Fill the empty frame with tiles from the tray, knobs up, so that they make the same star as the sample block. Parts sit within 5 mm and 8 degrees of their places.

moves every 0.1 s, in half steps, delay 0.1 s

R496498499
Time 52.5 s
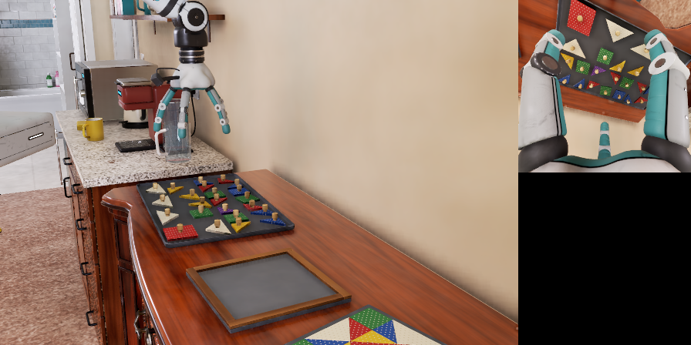C517 R461572584500600500522500598158t500410647i585472647m553573647r447573647l415472647e383456544

B503498500
B510495500
B515493500
B513494500
hold
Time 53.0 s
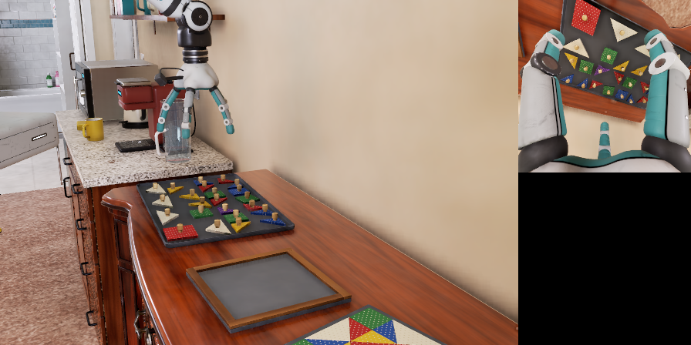C517 R464572581500600500522500598158t500410647i585472647m553573647r447573647l415472647e386456541

hold
hold
hold
hold
hold
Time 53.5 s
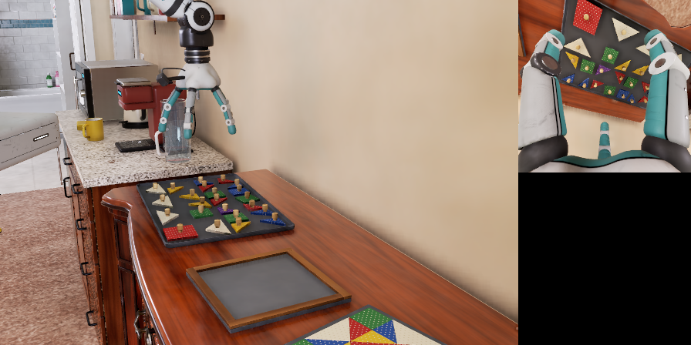C517 R465572581500600500522500598158t500410647i585472647m553573647r447573647l415472647e387456540

R499498496
hold
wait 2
Ri504499498l496499498
Ri512496494l488496494
Ri513496493l487496493
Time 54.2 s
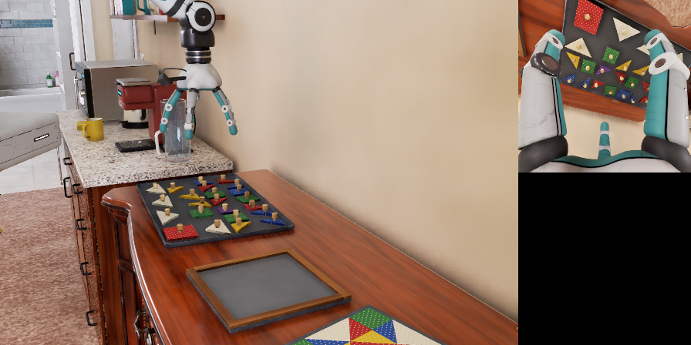C517 R465572581500600500522500598158t500410647i586472646m553573647r447573647l414472646e387456540

Ri517494490l483494490
Ri513496491l487496491
Ri512496491l488496491
Ri509497492l491497492
hold
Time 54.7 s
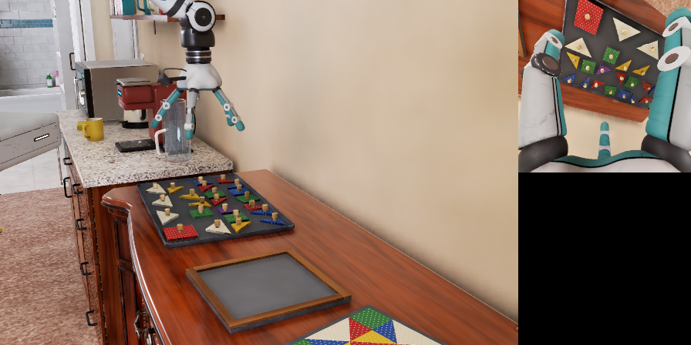C517 R465572580500600500522500598158t500410647i606465634m553573647r447573647l394465634e387456540

Rt500501500m499499500r501499500
Rt500505500m497496500r503496500
Rt500508500m495494500r505494500
Rt500510500m494492500r506492500
Rt500510500m494492500r506492500
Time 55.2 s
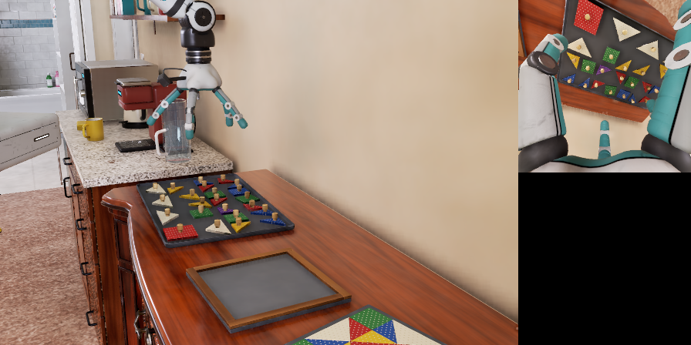C517 R465572580500600500522500598151t500417647i613463629m549568647r451568647l387463629e387456540

Rt500508500m494491500r506491500
Rt500506500m494491500r506491500
Rt500505500m494491500r506491500
Rt500506500m494491500r506491500
Rt500507500m494491500r506491500
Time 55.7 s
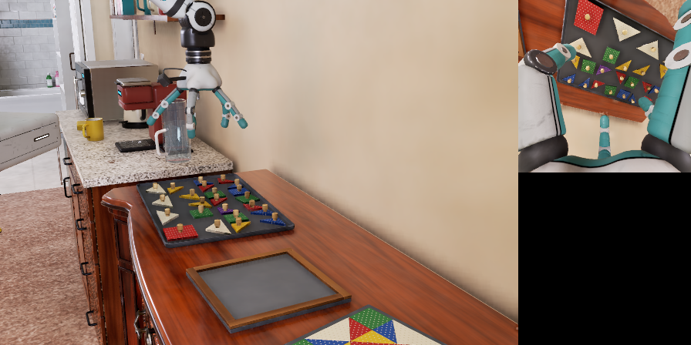C517 R465572581500600500522500598122t500428647i613463629m540554647r460554647l387463629e387456540

Rt500508500m493491500r507491500
Rt500508500m493491500r507491500
Rt500508500m493491500r507491500
Rt500508500m493491500r507491500
Rt500508500m493490500r507490500
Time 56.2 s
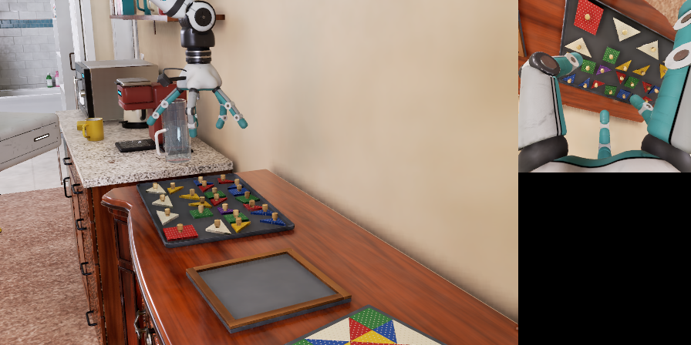C517 R465572581500600500522500598092t500440647i613463629m530541647r470541647l387463629e387456540

Rt500509500m493490500r507490500
Rt500510500m493490500r507490500
Rt500510500m493490500r507490500
Rt500511500m493490500r507490500
Rt500511499m493490499r507490499
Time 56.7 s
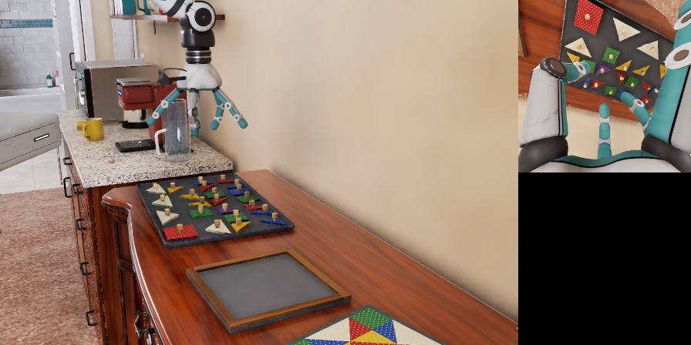C517 R465572581500600500522500598059t500454647i613463629m520527647r480527647l387463629e387456540

Rt500511499m496495499r504495499
Rt500511500m497496500r503496500
Rt500511500
Rt500505499m499498499r501498499
Rt500511495i498501502m493490495r507490495l502501502
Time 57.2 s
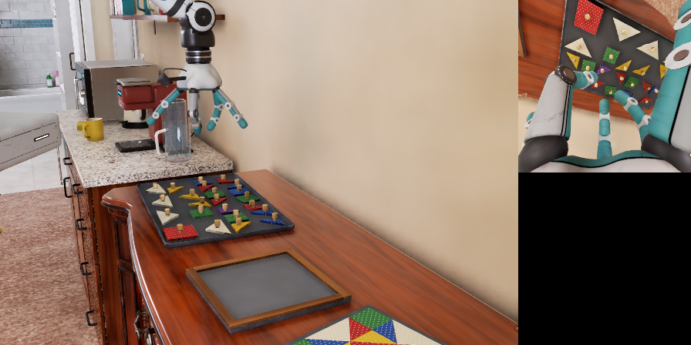C517 R465572581500600500522500598035t500472647i613463629m514520647r486520647l387463629e387456540

Rt500502500i501500500m500499500r500499500l499500500
Rt500502502m501502501r499502501
Rt500499503
Rt500505498i498501502m497496498r503496498l502501502
R496500499t500501500i499500501m501501500r499501500l501500501
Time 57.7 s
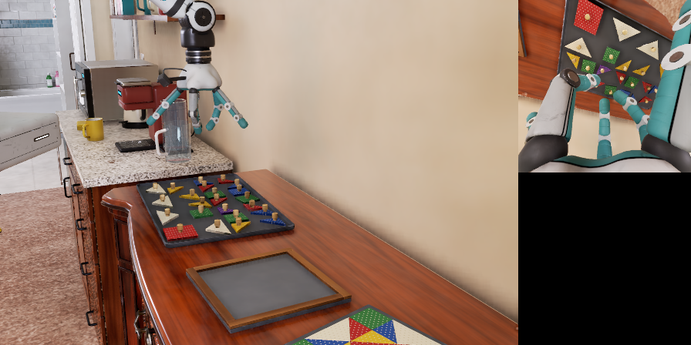C517 R465572580500600500522500598031t500476647i613463629m513518646r487518646l387463629e387456540

R494500500
R493502502m502503501r498503501
R493504502500502500500
R493510502
R491512502
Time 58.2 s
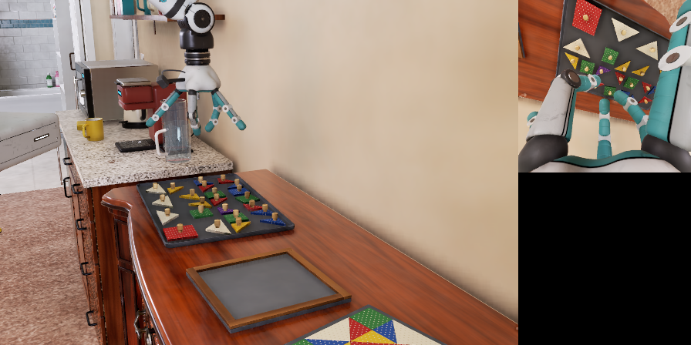C517 R464573581500600500523500597031t500476647i613463629m514519646r486519646l387463629e387456540

R491514502
R491516502500502500500
R491518504
R491518504
R491520502
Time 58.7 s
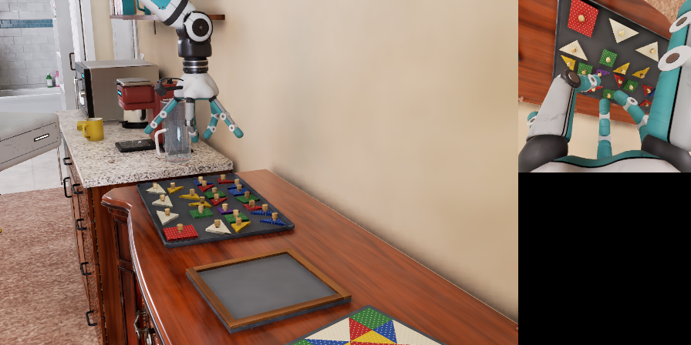C517 R463578582500600500524501597031t500476647i613463629m514519646r486519646l387463629e389457542

R491522502501502498500
R493524502
R493526502
R491528504500502500500
R491528504
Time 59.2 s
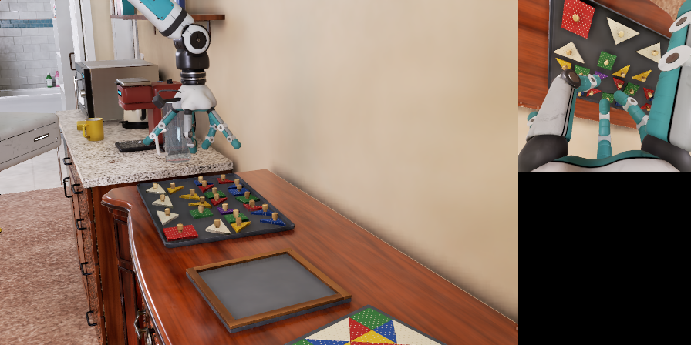C517 R461585583500600500525500597031t500476647i613463629m514519646r486519646l387463629e391459544

R491528502
R491530502
R493530502
R493526502500502500500
R493522502
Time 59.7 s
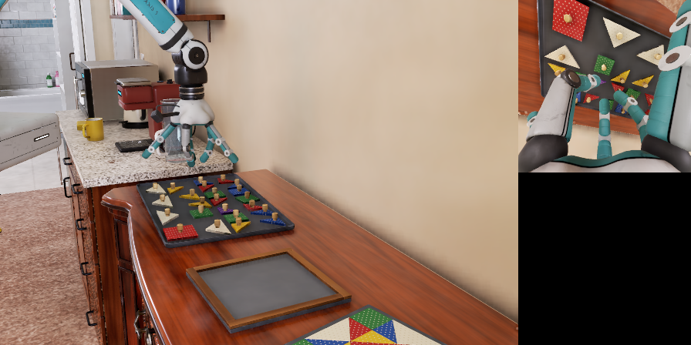C517 R460594585500600499526501597031t500476647i613463629m514519646r486519646l387463629e394462546

R494518500
R496512499
R496506499
R496502499
hold
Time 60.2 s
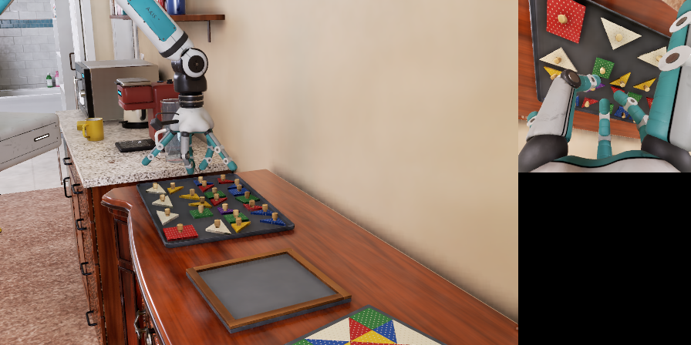C517 R459598585500600499526501597031t500476647i613463629m514519646r486519646l387463629e396464548

hold
hold
hold
R496496499
R495494496
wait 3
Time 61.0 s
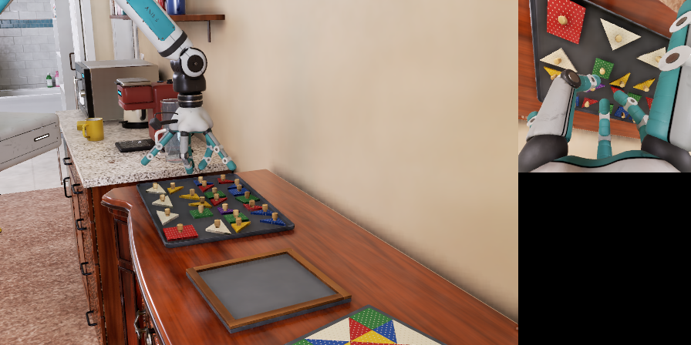C517 R459597585500600499526501597031t500476647i613463629m514519646r486519646l387463629e396463548

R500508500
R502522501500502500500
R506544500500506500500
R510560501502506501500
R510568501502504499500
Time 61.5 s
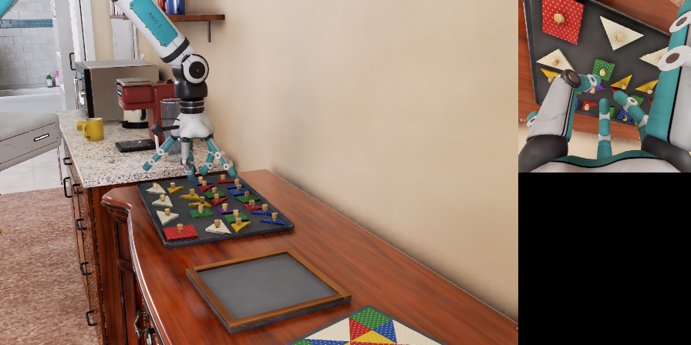C517 R460603585500600499528501596031t500476647i613463629m514519646r486519646l387463629e399467549

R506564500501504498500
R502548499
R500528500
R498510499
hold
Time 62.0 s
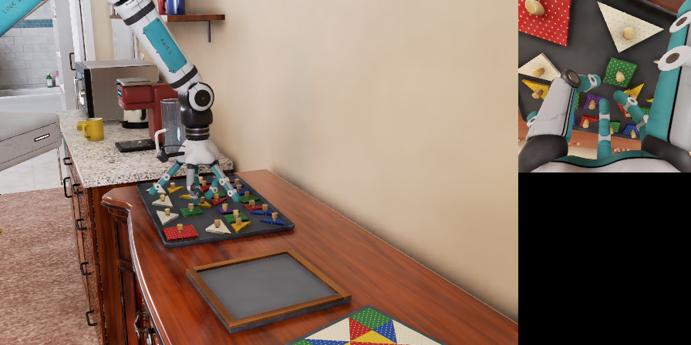C517 R462618586500600500531500595031t500476647i613463629m514519646r486519646l387463629e407475554

hold
R491498502
R484498506
R476498512
R469498514
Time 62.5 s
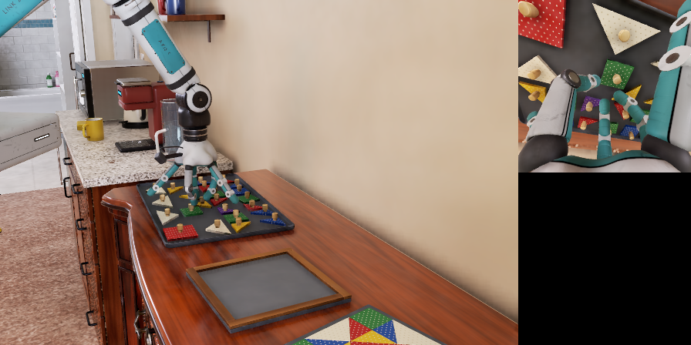C517 R460618587500600500531500595031t500476647i613463629m514519646r486519646l387463629e406475554

R474498511
R481498507
R491498504
hold
R498496499500502500500
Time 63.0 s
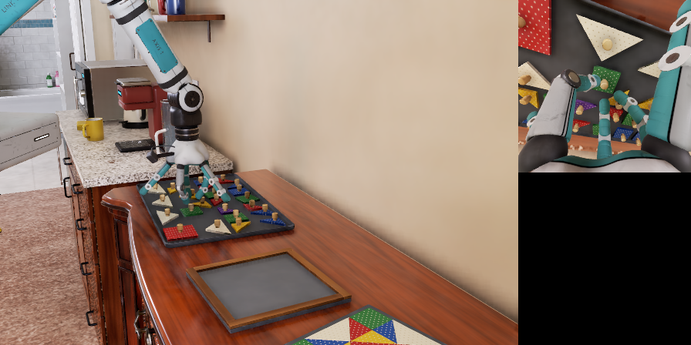C517 R455618589500600500531500595031t500476647i613463629m514519646r486519646l387463629e404474556

hold
hold
R499512498t500502500m500499501r501499501
R499526498t500505500m498497501r502497501
R497528497t500505500m497496500r503496500
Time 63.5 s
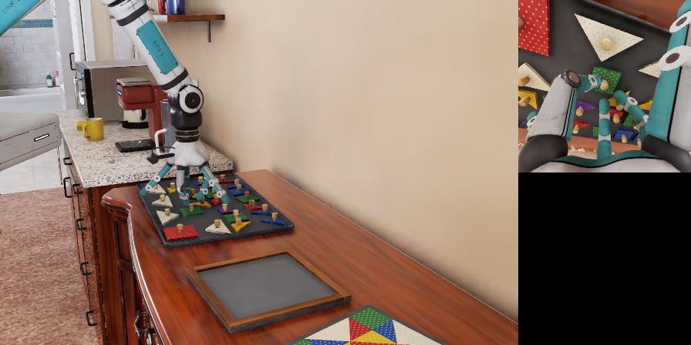C517 R455619589500600500532500595031t500477647i613463629m514519646r486519646l387463629e404475556

R497520497t500505500m496495500r504495500
R496510499t500505500m496495500r504495500
Rt500505500m497496500r503495500
Rt500505500m496495500r504495500
Rt500505500m496495499r504495499
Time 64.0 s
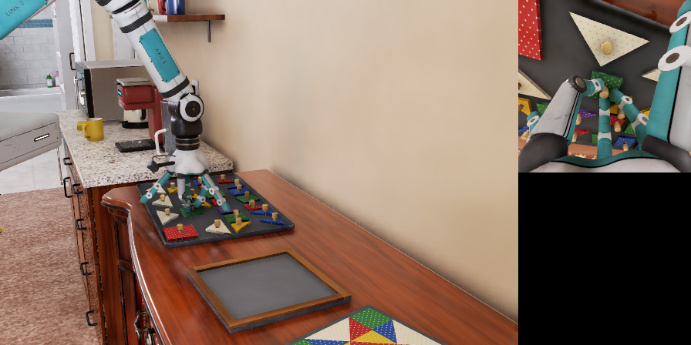C517 R455624589500600500532500595014t500485647i613463629m509512647r491512647l387463629e406478558

R499498498t500502499m496495499r501498499
Rt500503498m498498498r502497498
Rt500504497i498501501m498497497r503496497l502501502
Ri497501503m498498498l503501503
R496486499t500504498i497501503l504501503
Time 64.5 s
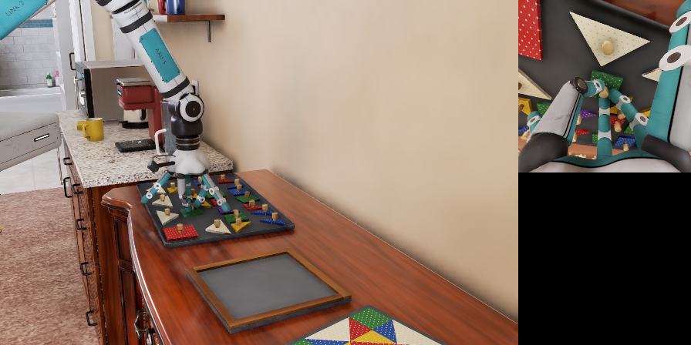C517 R455624589500600500532500595010t500487647i611464631m508510647r492511647l388464630e407478558

R496466499i494502505l503501503
R502450492i497501502
R509442482l503501503
R521448464500498500500i498501502l502501501
R536460442
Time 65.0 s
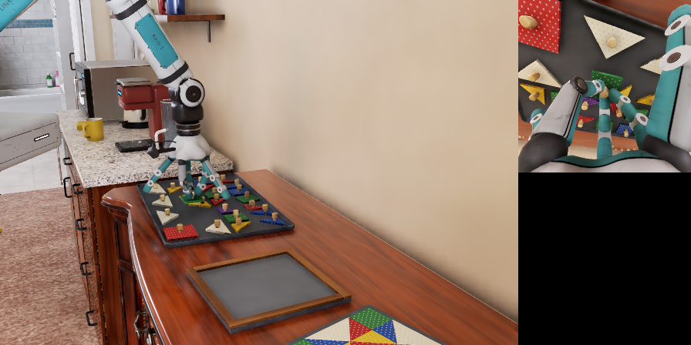C517 R457614587500600500531500595010t500487647i607465634m508510647r492511647l393465634e403472554

R552474422500498500500
R562488408500498500500i500500499l502501502
R567496401500498500500i502499498
R565498398500496500500
R565498398i498500501
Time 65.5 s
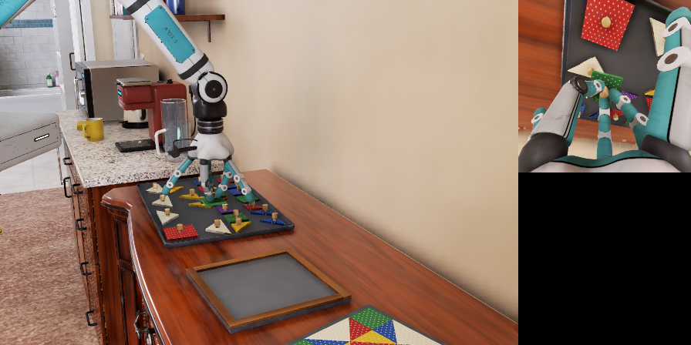C517 R473609564500600500529500596010t500487647i606466635m508510647r492511647l395466636e408471542

R565498398498498499500i497501502r502496498l500500499
R567498399498498499500
R567498399499496498500l500500499
R565498400
R565498400500498500500
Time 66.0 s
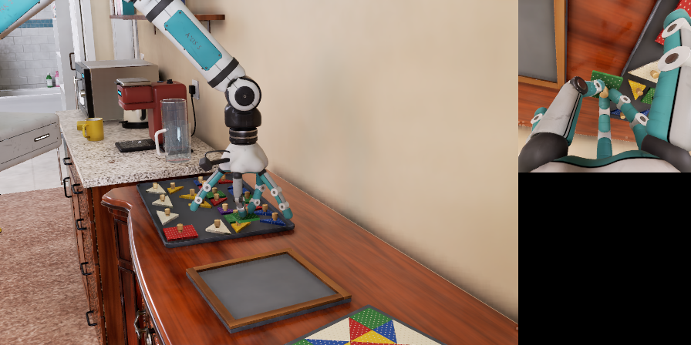C517 R493610537500600500526500597010t500487647i604466637m507510647r492511647l396467636e417477529

R562502403500498500500
R556512414
R542520435499498498500
R525524457
R511518476
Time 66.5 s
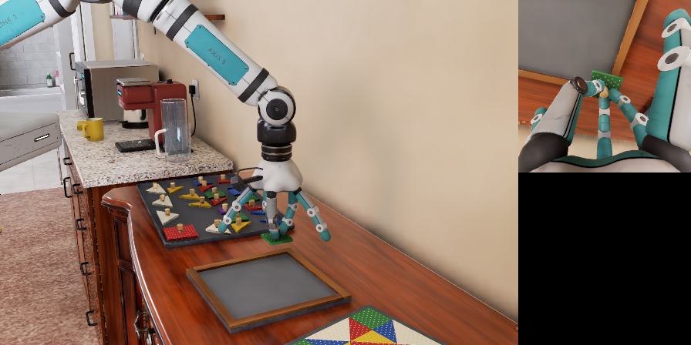C517 R508613515500600500524500597010t500487647i604466637m507510647r492511647l396467636e425489518

R503506490
R499500498
hold
hold
R498516499
R498534499
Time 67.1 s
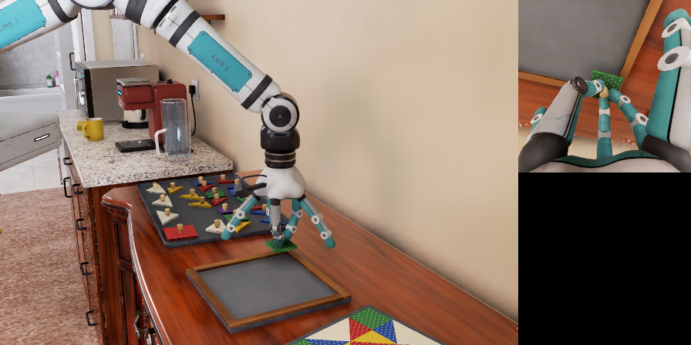C517 R509615513500600500524500597010t500487647i604466637m507510647r492511647l396467636e427492517

R498534499
R498524499
R498512499
R498506501
R499500504
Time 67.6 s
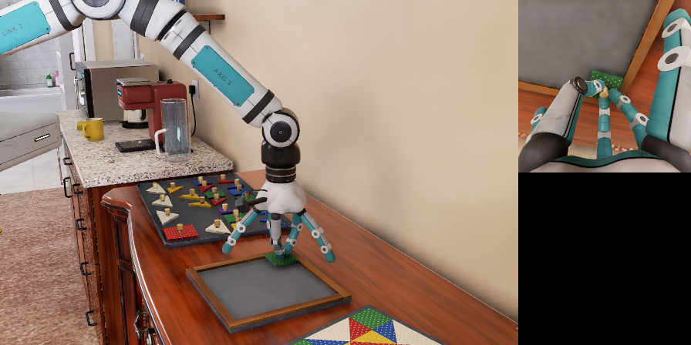C517 R510622513500600500524500597010t500487647i604466637m507510647r492511647l396467636e429496517

hold
R498498499
hold
hold
hold
R498498499500498500500t500502499m499499499r501499499
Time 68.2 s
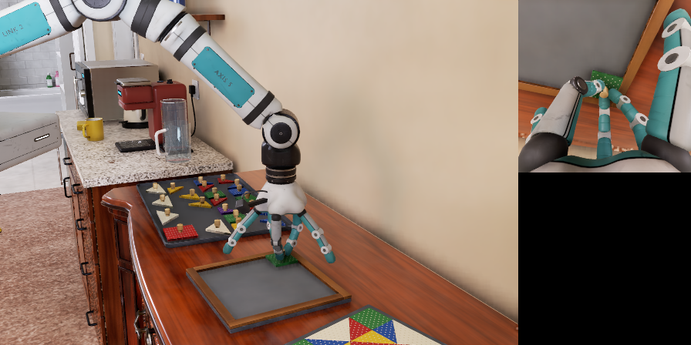C517 R510623514500600500524500597010t500487647i604466637m507510647r492511647l396467636e429497517

R498500499t500499500m500499500r500499500
Rm500501500r500501500
Rt500499500m501501500r499501500
Rt500499500
Rt500499500m501502500r499501500
Rt500495500i501500500m503504500r497504500
R499490498t500492500i505499496m505507500r496507500l495498497
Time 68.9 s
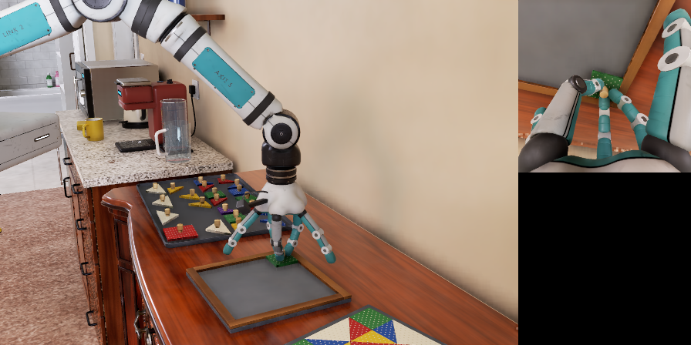C517 R510623514500600500524500597014t500485647i604466637m508511647r491512647l396467636e430497517

R499472498i506498495m505507500r495507500l494498496
R493456502i506498494l494498495
R483450514i505498496r498502500l496499496
R472456531i504499497l497499497
R457474554500502500500r500500499
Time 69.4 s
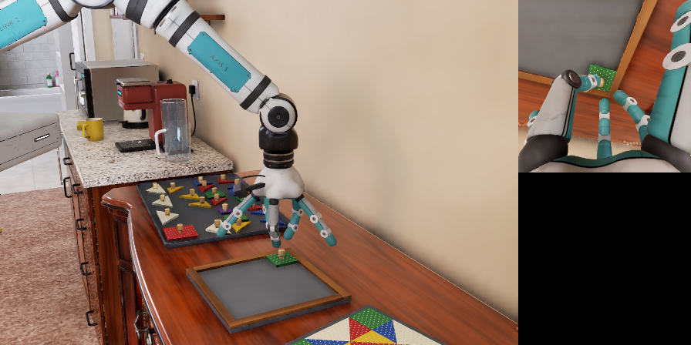C517 R509616515500600500524500597031t500477647i611464631m514519647r486519647l390464631e427491518

R440492576
R427498593500502500500
R420498602l499500499
R418498603502502501500
R421502598502504501500
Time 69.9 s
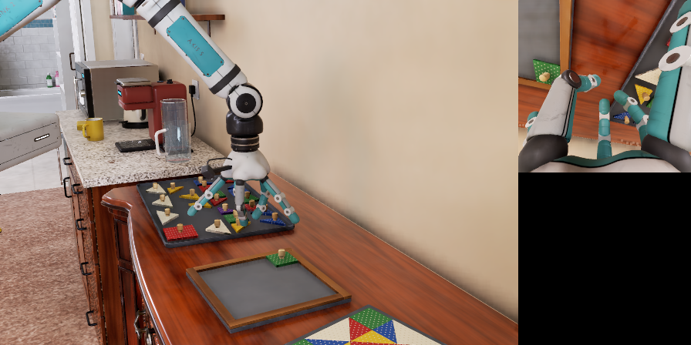C517 R490613540501600499525500597031t500477647i613464629m514519647r486519646l388464629e418479528

R428510587
R441518572
R459524548
R476522526
hold
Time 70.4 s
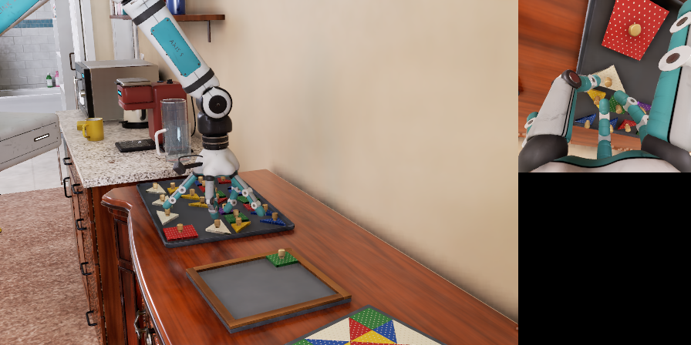C517 R474618559500600500527500596031t500477647i613464629m514519647r486519646l387464629e413475540

hold
R498496499500502500500
R498498499
R498498499500500500500
R499504498t500504499m498497499r502498500
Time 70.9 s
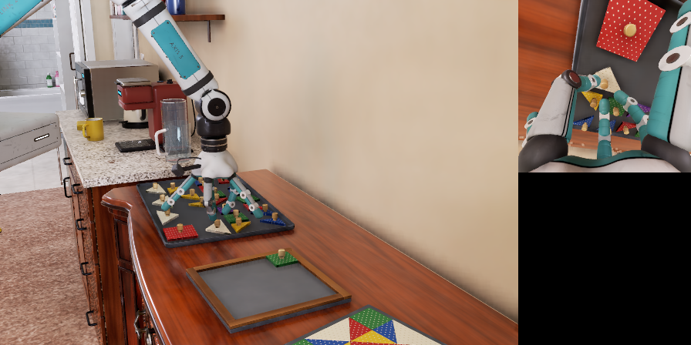C517 R474618560500600500528500596031t500477647i613464629m514519647r486519646l387464629e413476541

R499516498t500506499m496495499r503497500
R498526499t500506500m497495500
R496524499t500504500m497496500r503496500
R496516499t500504500m497496500r503496500
R496508499t500505500m497496500r503496500
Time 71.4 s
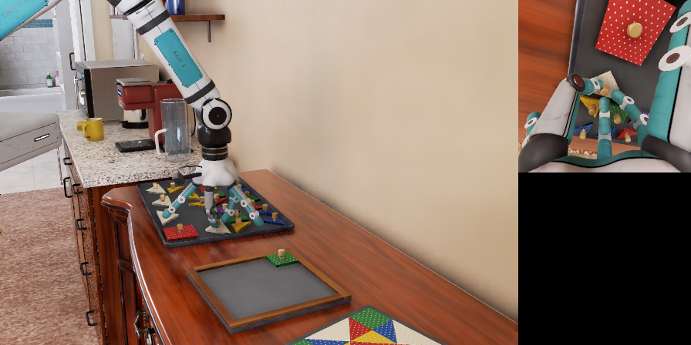C517 R474624560500600500527500596020t500483647i613464629m510514647r489515647l387464629e415479541

Rt500505500m497496500r503496500
Rt500505500m497496500r503496500
Rt500501500r503496500
Rt500503498i499500501m498497498r501498498l501500501
Ri497501502l503500502
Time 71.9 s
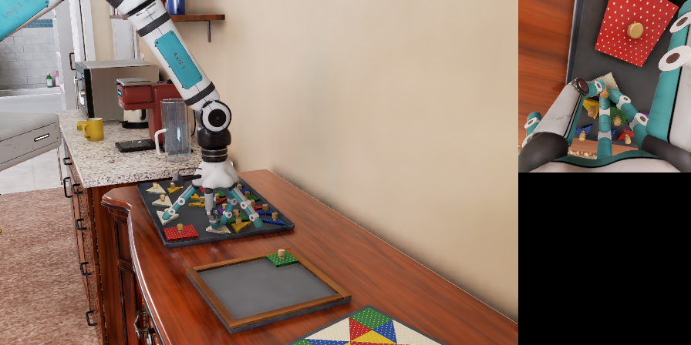C517 R474624560500600500527500596011t500487648i613464629m508511648r492511648l387464629e416480541

R499490498i496501503l503501503
R499470498i497501503l503501503
R500452494i495501504l503501503
R506442485i495501504l504501504
R517446470i497501502l505502504
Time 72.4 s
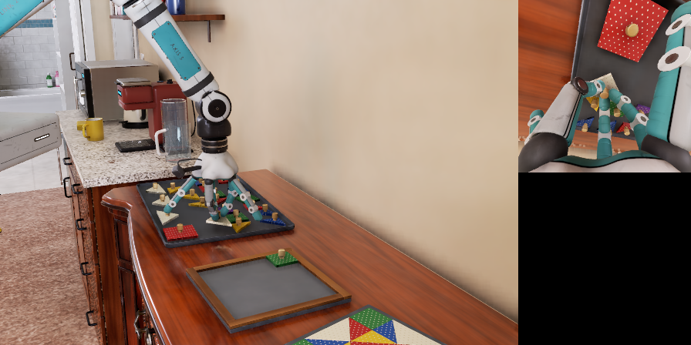C517 R474618559500600500527500596011t500487647i607465634m508511647r491512646l391465632e413476540

R532456447500498500500i497501502
R546470428500496500500l502500501
R557486413500494500500l501500501
R562496403
R562498402500496500500
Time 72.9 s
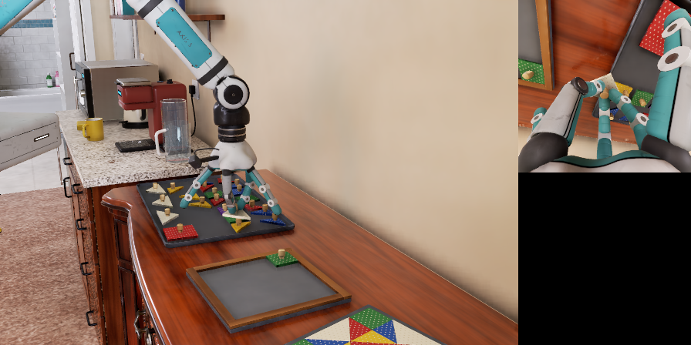C517 R487609542500600500524500597011t500488647i604466636m508511647r491512646l395466636e414474532

R562498402500494500500
R562498402
R564498402498496499500
R564498402499494498500
R561502407
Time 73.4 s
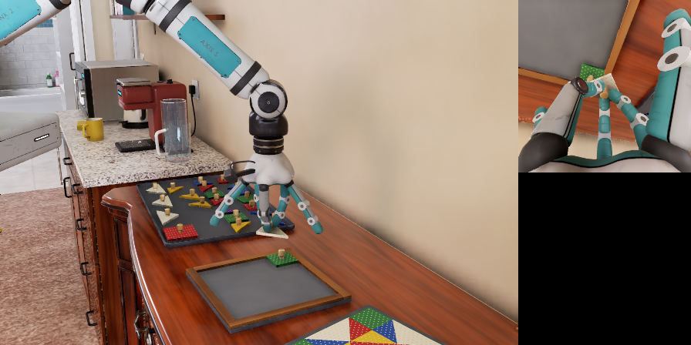C517 R505609515499600500520500598011t500488647i604466637m508511647r491512646l396466637e423485519

R552510415500496500500
R541518431
R528524454499498498500
R516522475
R505510491
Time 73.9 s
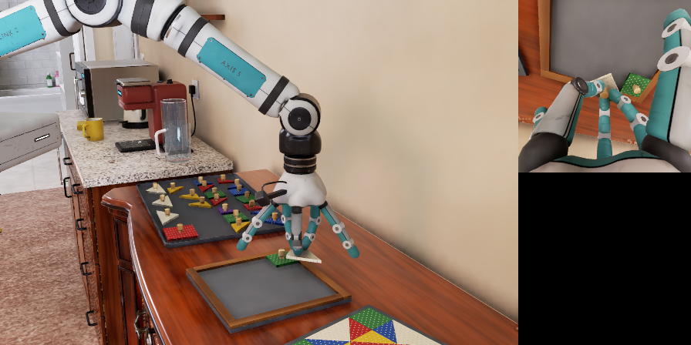C517 R517613498499600500517500599011t500488647i604466637m508511647r491512646l396466637e430499509

hold
hold
hold
R495518496500498500500
R495534496
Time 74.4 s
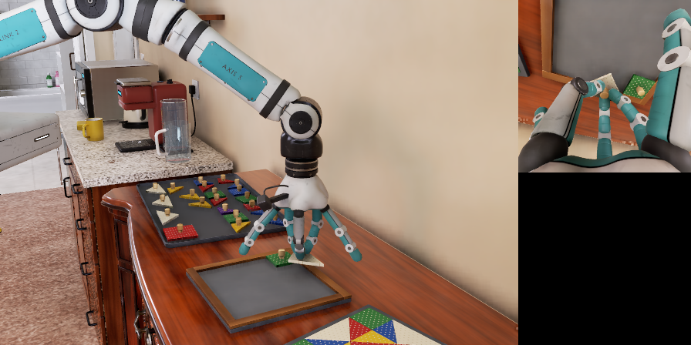C517 R518615497500600500517500599011t500488647i604466637m508511647r491512646l396466637e430501509

R495534496500498500500
R497522497
R498514499
R500506500
R500500500
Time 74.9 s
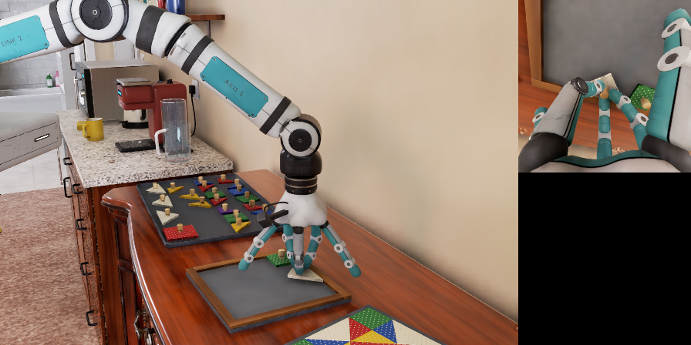C517 R518623496500600500515500599011t500488647i604466637m508511647r491512646l396466637e432505508

R500500500
hold
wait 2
R496498501t500502499m499499499r501500500
Rt500499500m500499500r500499500
Rm500501500r500501500
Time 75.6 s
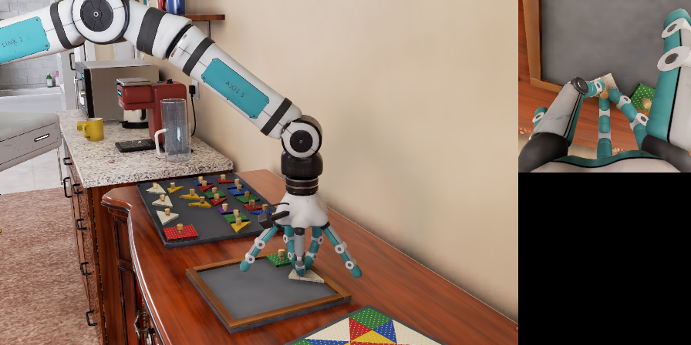C517 R519623497500600500515500599011t500488647i604466637m508511647r491512646l396466637e432506509

Rt500499500m501501500r499501500
Rt500499500
Rt500499500m501501500r499501500
Rt500495500i501500499m503504500r497504500l499500499
R496492499t500491500i505498496m505507500r495507500l495499496
